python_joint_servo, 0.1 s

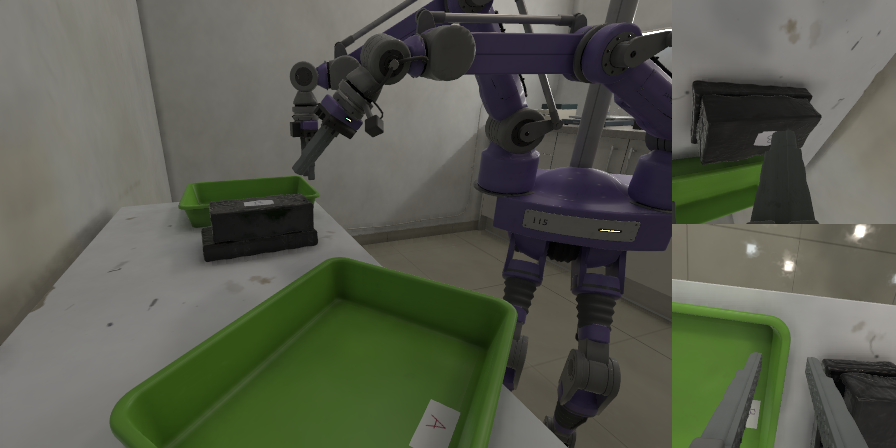R joints 61 27 116 7 86 -19, 232 -649 129, 0 0 -100, 67 74 0, 42. L joints -51 59 86 10 48 -65, 461 -521 194, 21 -60 -77, 90 -20 40, 0. Torso joints 278. Camera 1001 -160 313, -83 -44 -34, -47 89 -1
right.servo_j([1.059, 0.478, 2.019, 0.125, 1.506, -0.325])
right.gripper.move(0.042)
left.servo_j([-0.897, 1.023, 1.494, 0.176, 0.838, -1.135])
left.gripper.move(0.000)
torso.move(0.278)

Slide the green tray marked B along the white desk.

right.servo_j([1.043, 0.527, 2.031, 0.121, 1.495, -0.274])
left.servo_j([-0.925, 1.117, 1.441, 0.175, 0.788, -1.220])
